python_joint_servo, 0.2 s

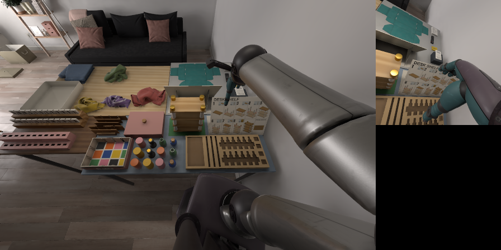R joints -27 -5 2 106 -23 47 40, 450 169 482, 0 0 -100, 100 0 0, 96, tips 15 -12 123, 21 106 124, 4 106 125, -13 107 122, -28 104 102. Torso joints 796. Camera 5 181 868, 50 20 -84, 38 -92 0
arm.servo_j([-0.476, -0.079, 0.029, 1.854, -0.404, 0.826, 0.699])
arm.gripper.move(0.096)
arm.move_thumb(0.015, -0.012, 0.123)
arm.move_index(0.021, 0.106, 0.124)
arm.move_middle(0.004, 0.106, 0.125)
arm.move_ring(-0.013, 0.107, 0.122)
arm.move_little(-0.028, 0.104, 0.102)
torso.move(0.796)

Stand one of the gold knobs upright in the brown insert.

arm.servo_j([-0.476, -0.072, 0.028, 1.850, -0.400, 0.821, 0.688])
